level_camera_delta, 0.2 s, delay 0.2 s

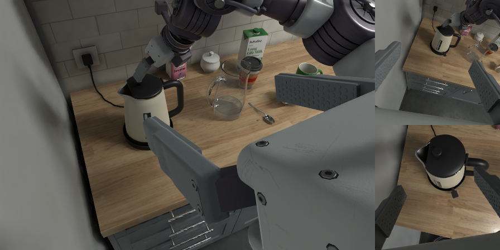R -67 404 555, -40 82 41, 70 -2 72, 103. L 36 137 137, -40 51 77, 89 0 46, 104. Camera 747, 2 75 66, 100 -3 0

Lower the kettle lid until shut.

done
